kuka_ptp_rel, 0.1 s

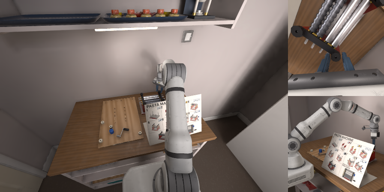R joints 12 50 69 0 61 -144, 716 -141 1000, 0 -1 -100, 74 67 -1, 33. Torso joints 569. Base. Camera 6 135 1608, 73 -14 -67, -18 -98 0

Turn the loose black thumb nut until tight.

PTP_REL {A1 0.00, A2 0.03, A3 -0.05, A4 -0.01, A5 0.05, A6 -0.05}
GRIP(0.3)
